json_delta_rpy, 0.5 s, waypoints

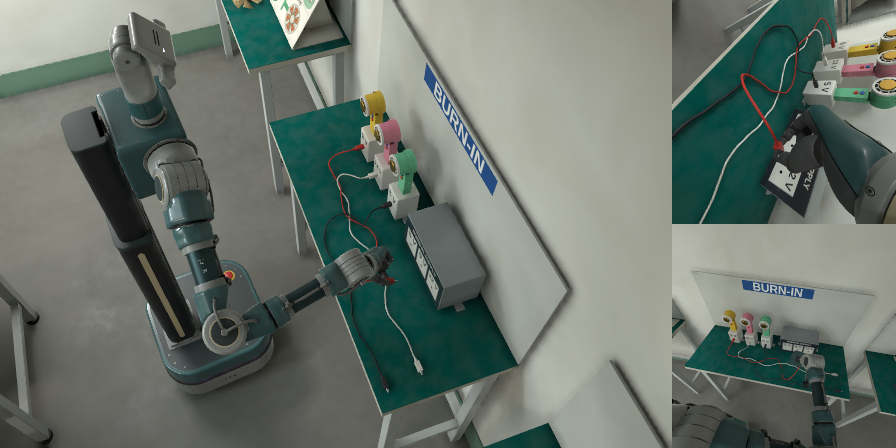R 463 -431 891, 47 -36 -80, 30 92 -24, 1, tips 15 35 124, 16 57 125, 7 45 62, -10 43 56, -22 42 50. Base. Camera 21 -1095 2396, 22 49 -84, 91 -42 0

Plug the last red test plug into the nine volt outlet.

{"arm": {"position": {"x": 16.2, "y": 23.8, "z": -25.1}, "rotation": {"roll": -8.5, "pitch": -7.5, "yaw": 16.3}, "grip": 0.00, "thumb": {"thumb_x": 3.0, "thumb_y": 22.9, "thumb_z": -9.0}, "index": {"index_x": 4.4, "index_y": -21.8, "index_z": -9.9}, "middle": {"middle_x": 0.0, "middle_y": 0.0, "middle_z": -0.2}, "ring": {"ring_x": -0.2, "ring_y": 0.3, "ring_z": -0.2}, "little": {"little_x": 0.4, "little_y": 0.0, "little_z": 0.0}}, "base": {"forward": 0.0, "left": -0.1, "turn_left": 0.0}}
